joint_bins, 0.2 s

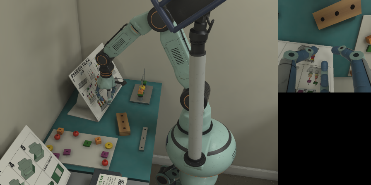R joints -3 15 115 -2 41 -70, 412 18 135, 0 -1 -100, 28 96 -1, 38, tips 0 -27 147, 23 14 147, -23 13 147. Torso joints 269. Base. Camera -152 996 978, 30 -76 -58, -92 -39 4

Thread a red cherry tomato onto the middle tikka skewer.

109 142 115 124 127 150 69 128 128 128 128 128 128 128 128 128 128 128 128 128
